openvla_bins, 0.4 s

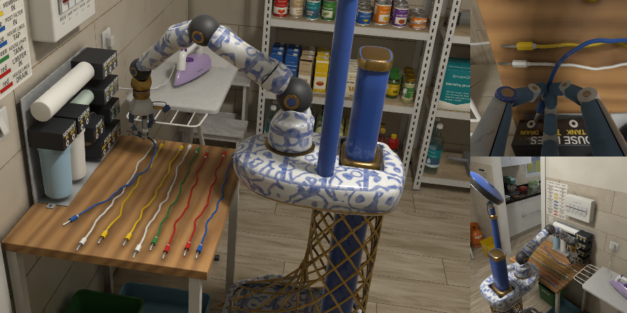R -331 -78 2207, -4 87 49, -66 34 -67, 1, tips 0 -11 145, 8 5 144, -2 5 142. Base. Camera 1075, 4 -88 -48

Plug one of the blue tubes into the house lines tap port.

128 131 128 129 85 104 10 128 128 128 128 128 128 128 128 128 128 128 128
